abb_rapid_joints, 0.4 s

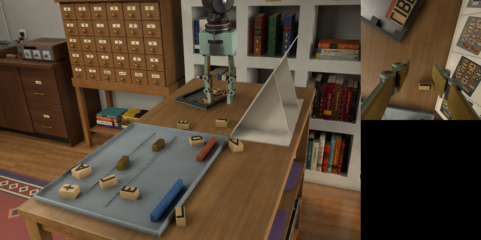R joints 47 61 69 1 50 -52, 698 -723 87, 2 -1 -100, 7 -100 1, 58. Torso joints 221. Camera -442 -1117 533, 82 40 -41, 42 -91 -6
MoveAbsJ [47.4,60.5,69.0,0.5,49.6,-51.5], vmax, fine, tool0;
g_MoveTo 58.2;
Set_torso [221.2];

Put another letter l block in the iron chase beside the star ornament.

MoveAbsJ [50.9,60.2,71.8,-0.1,47.9,-60.6], vmax, fine, tool0;
